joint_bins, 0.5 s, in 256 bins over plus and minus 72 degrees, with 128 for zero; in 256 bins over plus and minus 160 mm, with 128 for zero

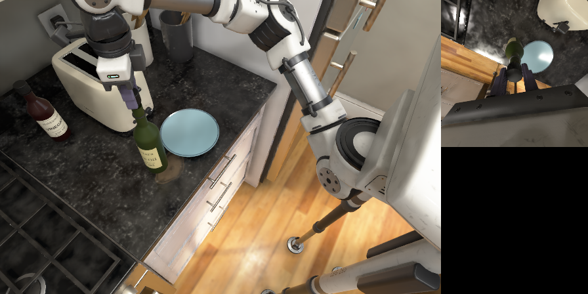R joints 28 118 -69 84 117 -112 -155, 693 167 298, 1 -1 -100, 66 -76 1, 30. Torso joints 627. Camera 337 389 703, 28 -46 -84, -83 -55 3

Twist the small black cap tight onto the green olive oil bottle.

129 127 128 130 128 129 128 0 128
